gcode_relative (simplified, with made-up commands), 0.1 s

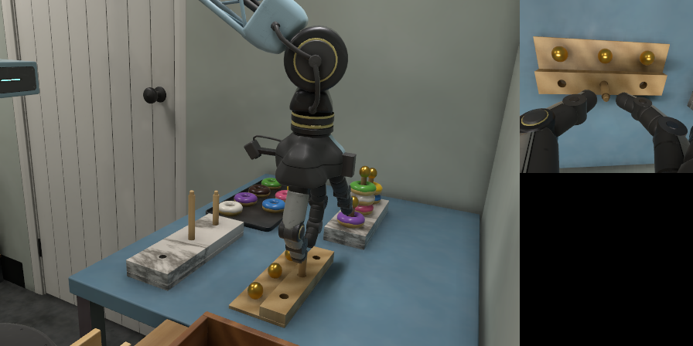R 912 -40 83, 1 8 -100, 18 98 8, 24, tips 0 -25 176, 30 124 157, 0 23 178, -30 124 157. Camera 1001 -639 367, -26 92 -28, 96 28 5

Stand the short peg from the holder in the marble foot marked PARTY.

G91 G1 X0.2 Y0.3 Z-4.9 A0.0 B0.0 C0.0 S15.7
M100 (thumb) 0.0 1.6 0.0
M100 (middle) 0.0 -2.0 0.0
